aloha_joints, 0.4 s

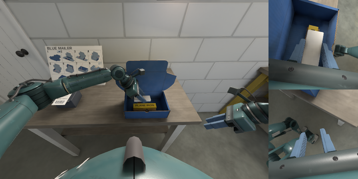R joints 57 105 -70 132 113 -53 -25, 304 -311 979, 19 49 -85, 69 -68 -24, 33. L joints 74 25 -82 91 92 -58 -28, 473 -51 955, 0 -61 -79, -100 -2 1, 38. Torso joints 417. Base. Head 0 43. Camera 112 0 1351, 73 0 -68, 0 -100 0
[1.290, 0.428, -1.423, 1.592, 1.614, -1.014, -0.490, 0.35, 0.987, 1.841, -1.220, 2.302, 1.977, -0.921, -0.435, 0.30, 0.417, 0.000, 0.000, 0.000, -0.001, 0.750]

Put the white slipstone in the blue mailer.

[1.255, 0.425, -1.430, 1.570, 1.603, -0.992, -0.519, 0.26, 0.986, 1.840, -1.219, 2.302, 1.977, -0.922, -0.435, 0.30, 0.417, 0.000, 0.000, 0.000, 0.000, 0.750]
